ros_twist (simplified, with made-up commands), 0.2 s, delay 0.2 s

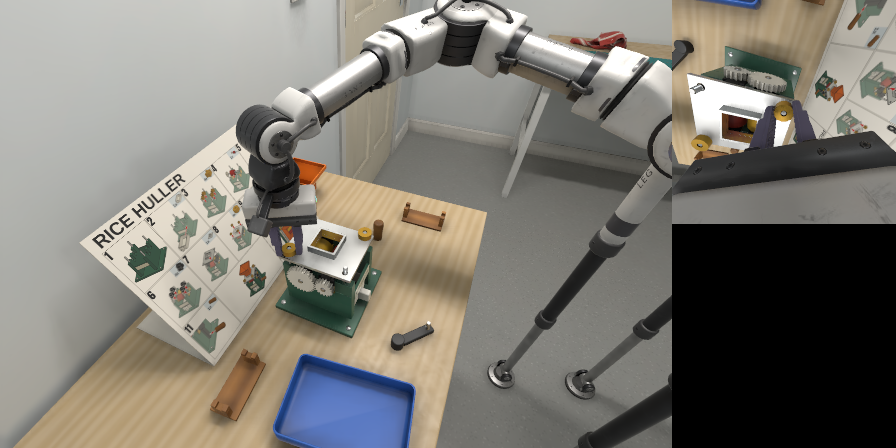R 803 31 156, -1 0 -100, 99 15 -1, 24. Base. Camera 669 437 614, 8 -71 -69, -100 -9 -2

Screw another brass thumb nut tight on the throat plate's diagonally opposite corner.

twist: {linear: {x: 0.000, y: 0.000, z: 0.000}, angular: {x: 0.00, y: 0.00, z: 0.00}}
gripper: {position: 0.039}
cmd_vel: {linear: {x: 0.000, y: 0.000}, angular: {z: 0.00}}
